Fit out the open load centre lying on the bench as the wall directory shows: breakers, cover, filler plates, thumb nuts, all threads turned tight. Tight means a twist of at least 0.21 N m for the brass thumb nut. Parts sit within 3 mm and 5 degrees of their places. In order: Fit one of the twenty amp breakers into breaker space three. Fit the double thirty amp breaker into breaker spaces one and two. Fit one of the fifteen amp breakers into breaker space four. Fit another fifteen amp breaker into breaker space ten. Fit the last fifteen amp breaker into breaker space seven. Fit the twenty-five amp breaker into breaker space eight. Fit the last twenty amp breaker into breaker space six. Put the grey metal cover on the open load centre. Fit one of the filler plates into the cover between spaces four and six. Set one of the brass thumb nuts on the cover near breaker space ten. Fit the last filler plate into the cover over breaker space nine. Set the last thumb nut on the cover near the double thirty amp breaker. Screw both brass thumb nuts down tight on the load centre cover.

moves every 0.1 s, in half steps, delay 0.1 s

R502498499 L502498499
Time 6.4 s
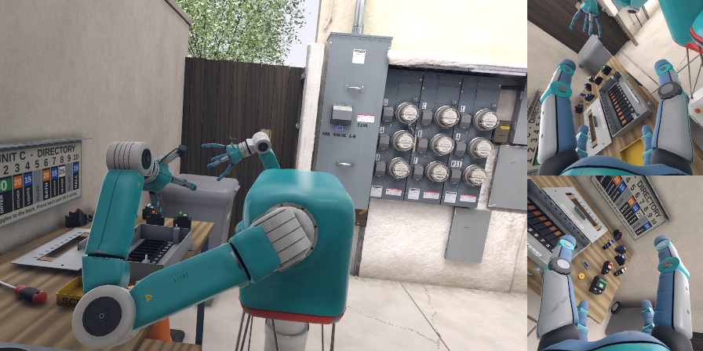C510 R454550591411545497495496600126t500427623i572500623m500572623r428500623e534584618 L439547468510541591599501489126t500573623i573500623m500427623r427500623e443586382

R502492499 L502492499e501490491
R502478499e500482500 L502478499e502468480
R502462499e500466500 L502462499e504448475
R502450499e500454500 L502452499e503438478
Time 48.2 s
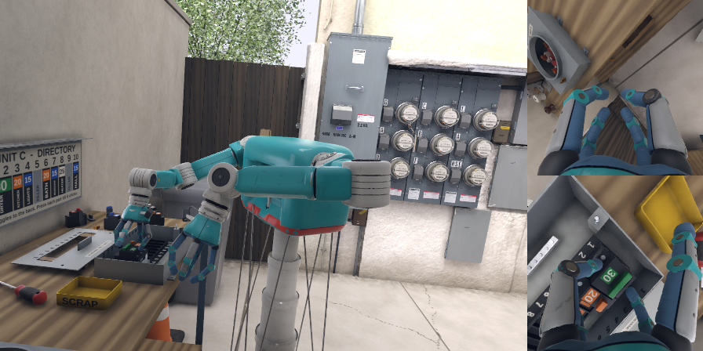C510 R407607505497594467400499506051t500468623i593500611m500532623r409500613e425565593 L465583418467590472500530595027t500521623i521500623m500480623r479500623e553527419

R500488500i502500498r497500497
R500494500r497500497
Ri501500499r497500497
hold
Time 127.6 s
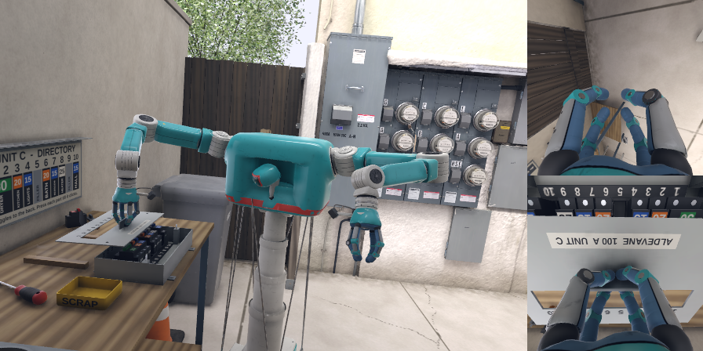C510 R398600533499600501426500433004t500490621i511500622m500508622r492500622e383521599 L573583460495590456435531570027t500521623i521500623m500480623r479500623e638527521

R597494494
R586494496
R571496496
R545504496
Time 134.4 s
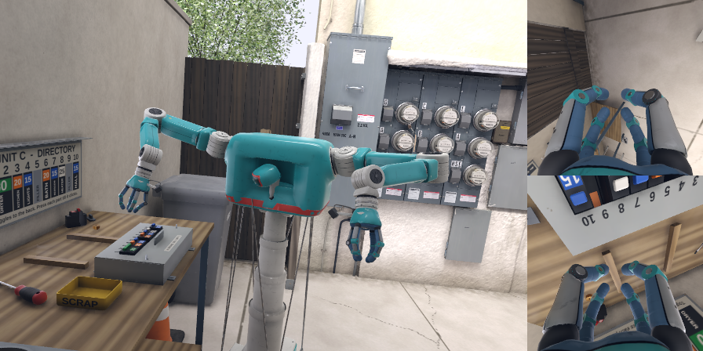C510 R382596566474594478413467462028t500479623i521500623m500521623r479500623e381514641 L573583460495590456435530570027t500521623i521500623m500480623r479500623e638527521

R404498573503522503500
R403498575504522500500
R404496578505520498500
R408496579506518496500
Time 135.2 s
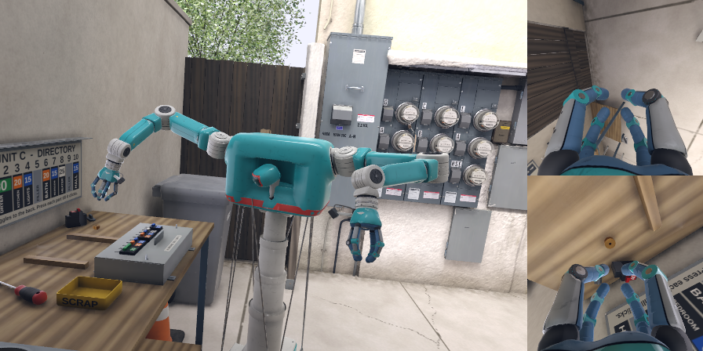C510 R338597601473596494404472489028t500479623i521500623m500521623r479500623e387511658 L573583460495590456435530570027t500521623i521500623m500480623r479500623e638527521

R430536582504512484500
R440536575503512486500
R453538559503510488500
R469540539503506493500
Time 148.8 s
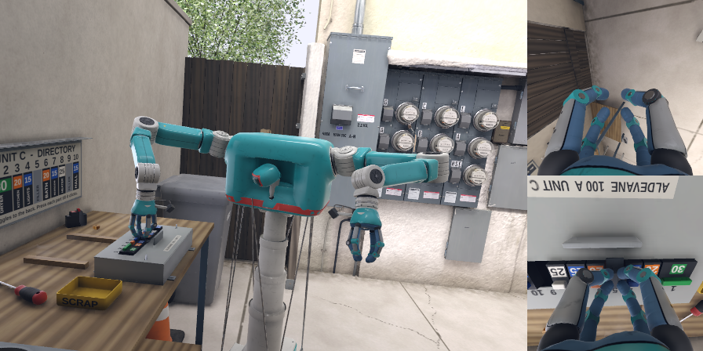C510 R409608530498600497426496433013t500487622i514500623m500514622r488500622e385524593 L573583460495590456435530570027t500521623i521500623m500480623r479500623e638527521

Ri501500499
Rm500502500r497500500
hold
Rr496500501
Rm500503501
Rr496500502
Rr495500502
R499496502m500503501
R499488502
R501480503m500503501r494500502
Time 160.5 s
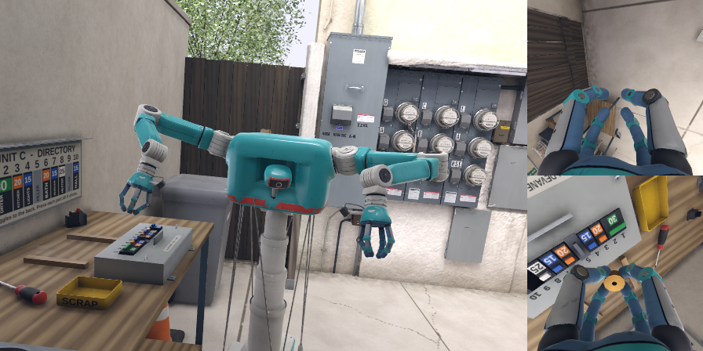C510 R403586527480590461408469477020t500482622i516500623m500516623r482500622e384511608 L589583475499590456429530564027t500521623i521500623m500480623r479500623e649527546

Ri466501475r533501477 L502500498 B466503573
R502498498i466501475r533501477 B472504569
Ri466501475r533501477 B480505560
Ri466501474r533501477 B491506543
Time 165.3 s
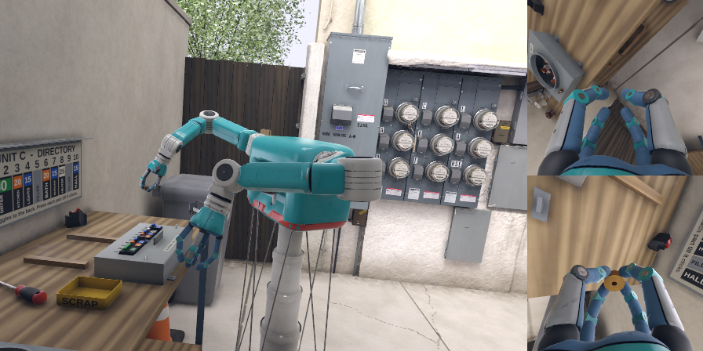C510 R386586616457590492426469560020t500482622i516500623m500516623r482500622e443512683 L457583436464590474508530595027t500521623i521500623m500480623r479500623e541528429

Ri466502474m499466474r533502477 B503451453
Ri466502474m499466474r533502477 B502449456
Ri466502474m499466474r533502477 B502447461
R500496500i466502474m499466474r533502477 B502445466
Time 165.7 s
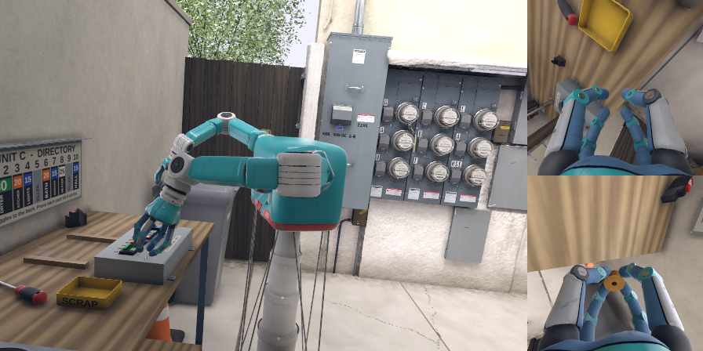C510 R394586642456590501439469573020t500482622i516500623m500516623r482500622e462512696 L428583452460590482527530591027t500521623i521500623m500480623r479500623e509528428

Ri466502474m499466474r533502477 B501443470
Ri466502474m499466474r533502477 L502498501 B500441474
Ri466502474m499466474r533502477 B499439480
Ri466502474m499466474r533502477 B498438485
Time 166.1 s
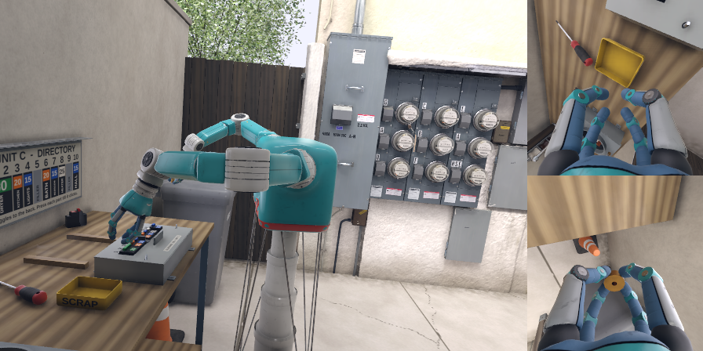C510 R403586660457590508451469582020t500482622i516500623m500516623r482500622e477512703 L408583467458590488540530586027t500521623i521500623m500480623r479500623e486527431

Ri466502474m499466474r533502477 L501498498 B498436489
R500498500i466502474m499466474r533502477 B498435494
Ri466502474m499466474r533502477 B497434500
Ri466502474m499466474r533502477 B496433505
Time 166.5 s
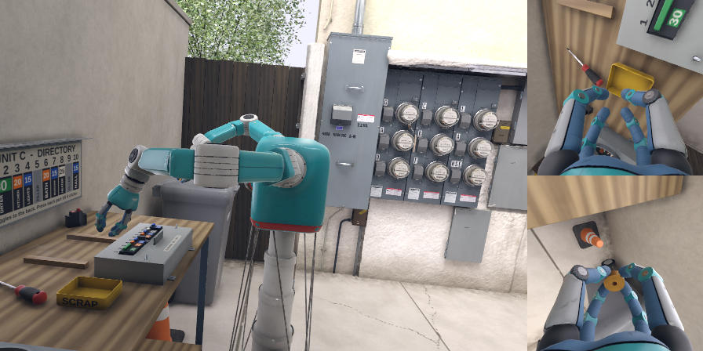C510 R407586669458590511457469585020t500482622i516500623m500516623r482500622e483512705 L398583476457590491547530583027t500521623i521500623m500480623r479500623e477527433

Ri466502474m499466474r533502477 B495433496
Ri466502474m499466474r533502477 B496435480
Ri466502474m499466474r533502477 B506435478
Ri466502474m499466474r533502477 B523435502
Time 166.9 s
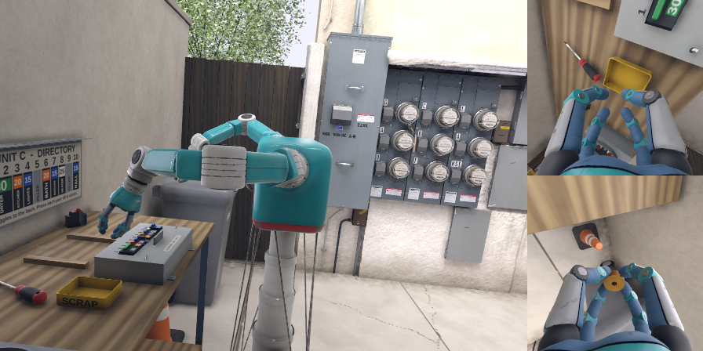C510 R411585672458590512460469586020t500482622i516500623m500516623r482500622e488512707 L397583479456590493548530582027t500521623i521500623m500480623r479500623e469527436

Ri466502474m499466474r533502477 B535438522
R491498489i466502474m499466474r533502477 L495506490 B536438524
Ri466502474m499466474r533502477 B529439524
Ri466502474m499466474r533502477 B515439524
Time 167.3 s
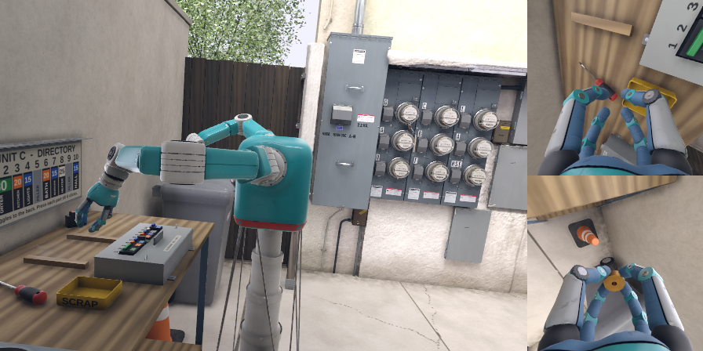C510 R395586674458590513460469587020t500482622i516500623m500516623r482500622e473512708 L379584482457590493550530581027t500521623i521500623m500480623r479500623e455527437

Ri466502474m499466474r533502477
Ri466502474m499466474r533502477
Ri466502474m499466474r533502477 L501498498
R498502510i466502474m499466474r533502477
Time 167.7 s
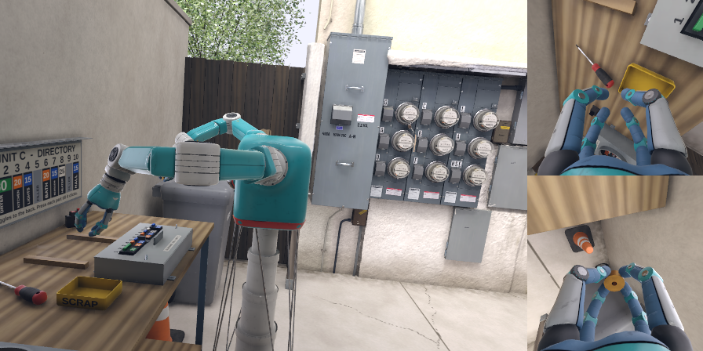C510 R389585667457590510455469584020t500482622i516500623m500516623r482500622e466512707 L386583474457590490544530585027t500521623i521500623m500480623r479500623e462527435

Ri466502474m499466474r533502477 L495496507
Ri466502474m499466474r533502477
R503492490i466502474m499466474r533502477
Ri466502474m499466474r533502477
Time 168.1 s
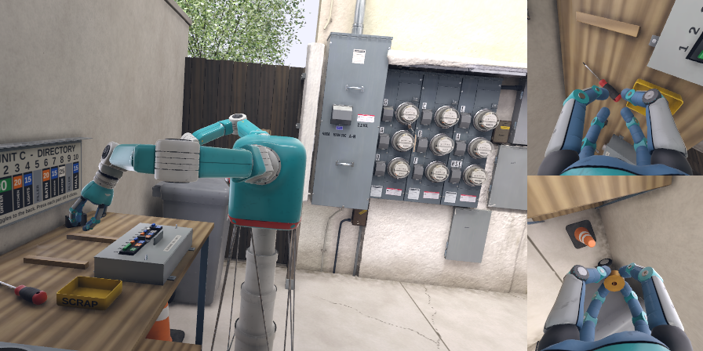C510 R389586670457590511456469585020t500482622i516500623m500516623r482500622e464512707 L382583477457590491546530584027t500521623i521500623m500480623r479500623e462527435

Ri466502474m499466474r533502477
R499498502i466502474m499466474r533502477 B500500500
R499498497t500522487i466502474m499466474r533502477 L504500512501502498500
R495496490500498500500i466502474m499466474r533502477 L513504522501502496500
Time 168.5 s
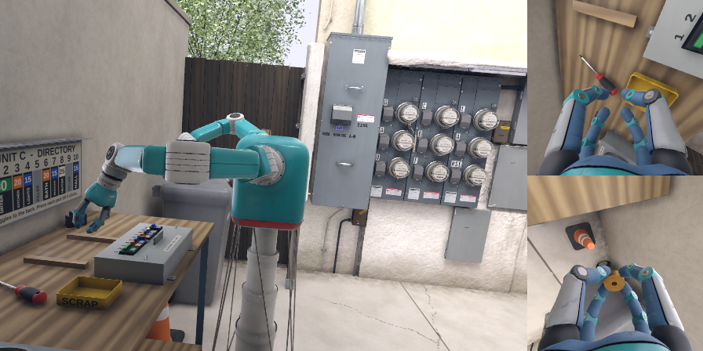C510 R387586668457590509454469584020t500482622i516500623m500516623r482500622e462512707 L385583475457590489544531585027t500521623i521500623m500480623r479500623e463527435

R501496496i466502474m499466474r533502477 L516504555502506494500
R509496505i466502474m499466474r533502477 L518502588502512494500
Ri466502474m499466474r533502477 L520504606505514493500
Ri466502474m499466474r533502477 L521506615505514493500
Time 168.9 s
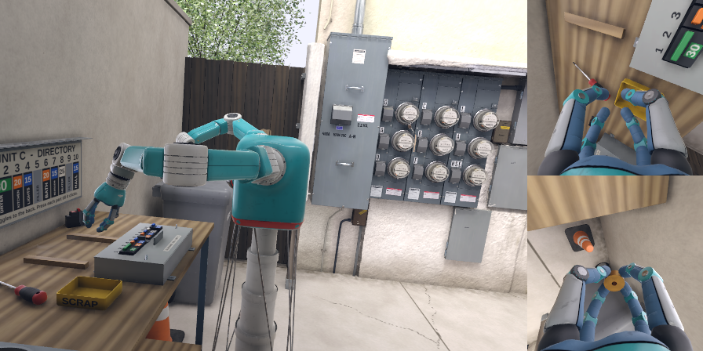C510 R388586668457590509454469583020t500482622i516500623m500516623r482500622e463512707 L388584490461592494551527582027t500521623i521500623m500480623r479500623e455530440

Ri466502474m499466474r533502477 L524502620507516494500
R502496501i466502474m499466474r533502477 L525498622510518497500
Ri466502474m499466474r533502477 L526496621509518499500
Ri466502474m499466474r533502477 L524496620508516501500e444508564
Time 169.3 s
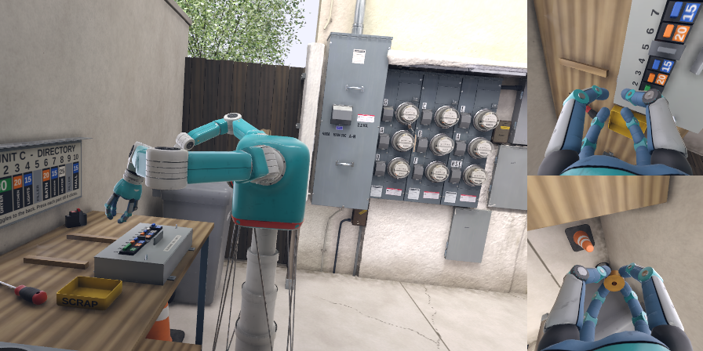C510 R388586668457590509454470583020t500482622i516500623m500516623r482500622e463512707 L393586517464593504561520576027t500521623i521500623m500480623r479500623e443535451

Ri466502474m499466474r533502477 L525498622507516498500e444512575
Ri466502474m499466474r533502477 L525496622505516498500e446514582
Ri466502474m499466474r533503477 L526496621504516495500e449510590
Ri466502474m499466474r533503477 L524498620501516492500
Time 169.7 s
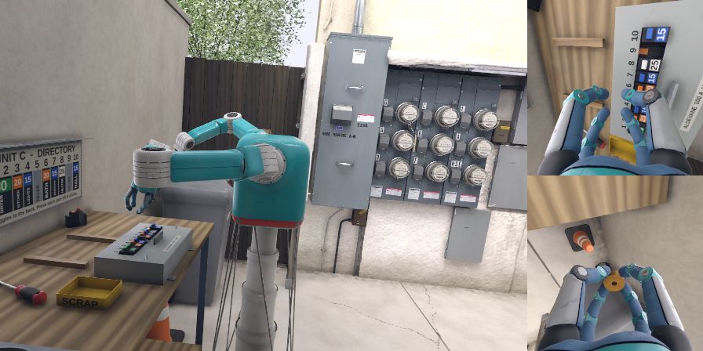C510 R388586668457590509454470583020t500482622i516500623m500516623r482500622e463512707 L398586544466593512570517569027t500521623i521500623m500480623r479500623e431537469

Ri466502474m498466474r533503477 L521502621496516488500
Ri466502474m498466474r533503477 L524514620491514484500
Ri466502474m498466474r533503477 L522534613489514479500
Ri466502474m498466474r533503477 L518558601486512475500
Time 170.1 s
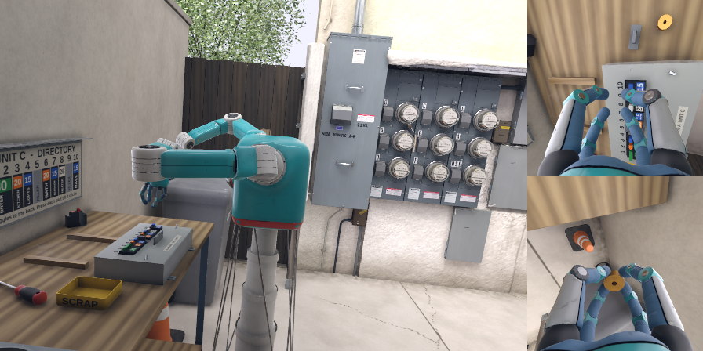C510 R388586668457590509454469583020t500482622i516500623m500516623r482500622e463512707 L402588570478597511579511560027t500521623i521500623m500480623r479500623e423539496

Ri466502474m498466474r533503477 L515568585486510475500
Ri466502474m498466474r533503477 L515566569487510478500
Ri466502474m498466473r533503477 L509560550491506484500
Ri466502474m498466473r533503477 L505556532495504490500
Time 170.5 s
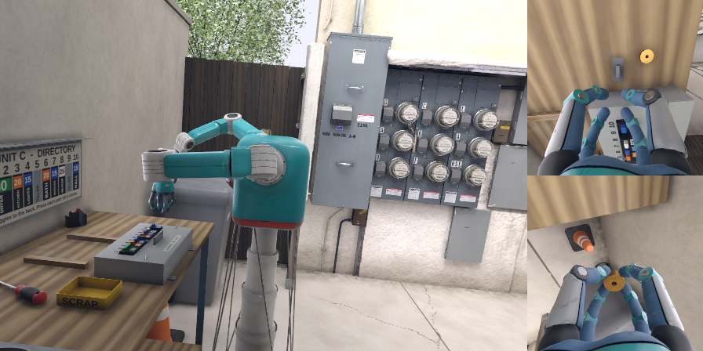C510 R388586668457590509454469583020t500482622i516500623m500516623r482500622e463512707 L405601586495600503584503554027t500521623i521500623m500480623r479500623e424544514

Ri466502474m498466474r533503477 L505542515498502495500
Ri466502474m498466474r533503477 L503528503
Ri466502474m498466474r533503477 L502514501
Ri466502474m498466474r533503477
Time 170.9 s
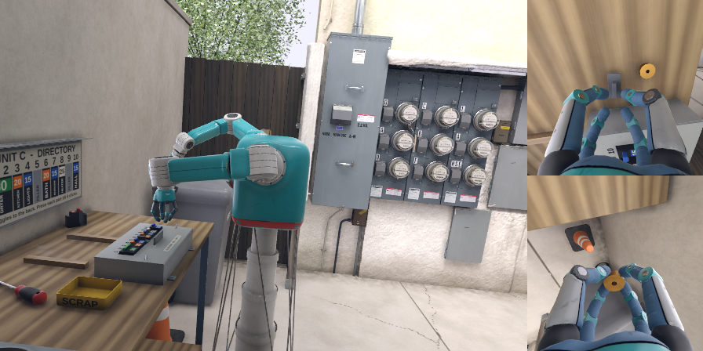C510 R388586668457590509454470583020t500482623i516500623m500516623r482500622e463512707 L406612590500600500585500552027t500521623i521500623m500480623r479500623e426550521

Ri466502474m498466474r533503477
R504498501500502500500i466502474m498466474r533503477
Ri466502474m498466474r533503477
Ri466502474m498466474r533503477
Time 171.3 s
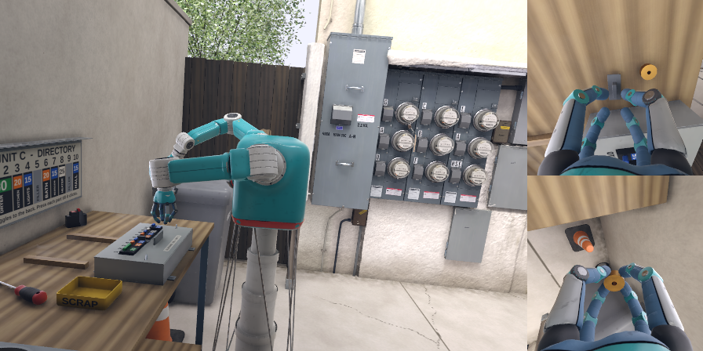C510 R388586668457590510455470584020t500482623i516500623m500516623r482500622e463512707 L406612590500600500585500552027t500521623i521500623m500480623r479500623e426550521

Ri466502474m498466474r533503477
Ri466502474m498466474r533503477 L500508500500498500500
Ri466502474m498466474r533503477 L496524499500494500500
Ri466502474m498466474r533503477 L498536499500494500500
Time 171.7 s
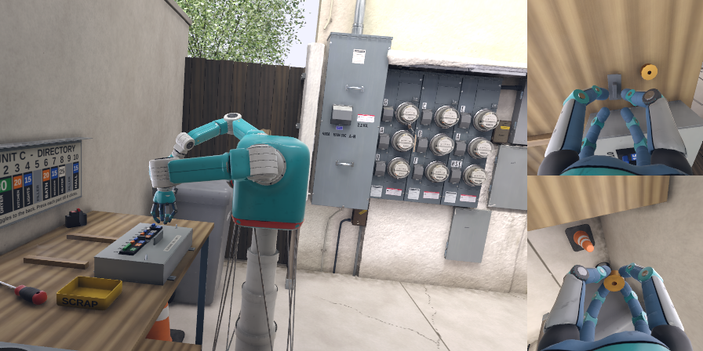C510 R388586668457590510455470584020t500482623i516500623m500516623r482500622e463512707 L406614590500600500585500553027t500521623i521500623m500480623r479500623e427551522

Ri466502474m498466474r533503477 L501538498
Ri466502474m498466474r533503477 L502528501
Ri466502474m498466474r533503477 L502518501
Ri466502474m498466474r533503477
